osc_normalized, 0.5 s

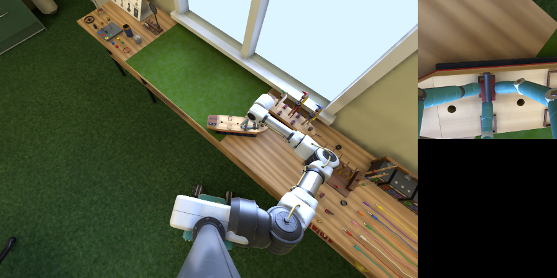R 578 -120 101, 1 12 -99, 44 89 11, 17, tips 0 -15 199, 14 8 199, -12 7 198. Base. Camera 33 4 1195, 35 8 -93, 21 -98 0

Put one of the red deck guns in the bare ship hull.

[-0.010, -0.010, -0.009, -0.038, 0.021, 0.001, 0.97, 0.000, 0.000, 0.000, -0.008, -0.004, -0.001, 0.000, 0.000, 0.000, 0.000, 0.000, 0.000]
